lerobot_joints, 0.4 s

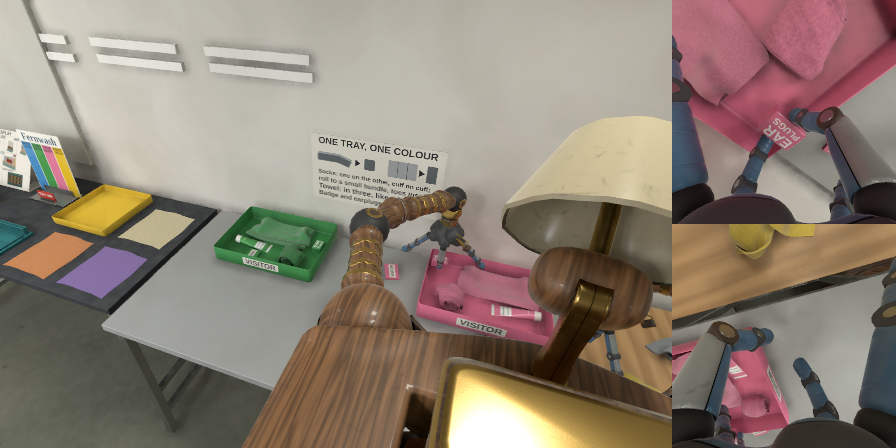R joints 58 94 -95 123 91 -83 -56, 572 -247 996, 0 0 -100, -50 86 0, 46, tips 0 -33 179, 146 0 158, 0 33 179, -146 0 157. L joints 20 88 -102 55 94 -78 35, 884 161 905, 2 0 -100, -100 0 -2, 38, tips 0 24 182, 146 0 157, 0 -34 184, -143 0 161. Torso joints 317. Base. Camera -303 141 1908, 75 28 -60, 35 -94 -1
{"right_j1.pos": 58.3, "right_j2.pos": 94.4, "right_j3.pos": -94.6, "right_j4.pos": 122.9, "right_j5.pos": 90.8, "right_j6.pos": -83.5, "right_j7.pos": -55.8, "right_grip.pos": 24, "right_thumb_x.pos": 0.0, "right_thumb_y.pos": -33.0, "right_thumb_z.pos": 178.6, "right_index_x.pos": 145.7, "right_index_y.pos": -0.2, "right_index_z.pos": 157.9, "right_middle_x.pos": 0.3, "right_middle_y.pos": 32.7, "right_middle_z.pos": 179.0, "right_ring_x.pos": -146.1, "right_ring_y.pos": 0.0, "right_ring_z.pos": 157.5, "left_j1.pos": 20.0, "left_j2.pos": 87.8, "left_j3.pos": -102.3, "left_j4.pos": 54.6, "left_j5.pos": 94.4, "left_j6.pos": -77.7, "left_j7.pos": 34.8, "left_grip.pos": 20, "left_thumb_x.pos": 0.0, "left_thumb_y.pos": 23.6, "left_thumb_z.pos": 182.2, "left_index_x.pos": 146.3, "left_index_y.pos": 0.0, "left_index_z.pos": 157.2, "left_middle_x.pos": -0.1, "left_middle_y.pos": -34.4, "left_middle_z.pos": 183.7, "left_ring_x.pos": -142.6, "left_ring_y.pos": -0.4, "left_ring_z.pos": 160.7, "t1.pos": 317.2, "forward.pos": 0.0, "left.pos": 0.0, "turn_left.pos": 0.0}

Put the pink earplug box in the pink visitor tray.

{"right_j1.pos": 58.3, "right_j2.pos": 94.4, "right_j3.pos": -94.6, "right_j4.pos": 122.9, "right_j5.pos": 90.9, "right_j6.pos": -83.5, "right_j7.pos": -55.9, "right_grip.pos": 24, "right_thumb_x.pos": 0.0, "right_thumb_y.pos": -32.9, "right_thumb_z.pos": 178.5, "right_index_x.pos": 146.1, "right_index_y.pos": -0.2, "right_index_z.pos": 157.7, "right_middle_x.pos": 0.3, "right_middle_y.pos": 32.5, "right_middle_z.pos": 178.9, "right_ring_x.pos": -146.4, "right_ring_y.pos": 0.0, "right_ring_z.pos": 157.7, "left_j1.pos": 19.0, "left_j2.pos": 86.2, "left_j3.pos": -102.2, "left_j4.pos": 52.6, "left_j5.pos": 93.7, "left_j6.pos": -77.0, "left_j7.pos": 34.0, "left_grip.pos": 12, "left_thumb_x.pos": 0.0, "left_thumb_y.pos": 20.4, "left_thumb_z.pos": 181.0, "left_index_x.pos": 146.7, "left_index_y.pos": 0.0, "left_index_z.pos": 157.4, "left_middle_x.pos": 0.0, "left_middle_y.pos": -29.2, "left_middle_z.pos": 181.9, "left_ring_x.pos": -146.4, "left_ring_y.pos": -0.4, "left_ring_z.pos": 156.9, "t1.pos": 317.2, "forward.pos": 0.0, "left.pos": -0.1, "turn_left.pos": 0.0}
